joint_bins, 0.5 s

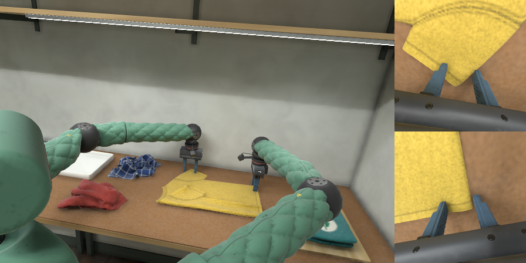R joints 101 39 -109 66 103 -82 -76, 984 -379 14, 0 0 -100, 98 20 0, 45. L joints 97 8 -104 54 103 -83 53, 1001 -45 14, 0 0 -100, -15 99 0, 45. Torso joints 449. Base. Camera -161 -396 680, 90 26 -35, 30 -95 7

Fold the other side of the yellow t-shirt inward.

128 131 129 133 127 129 130 65 127 127 129 126 128 128 128 70 128 128 128 128
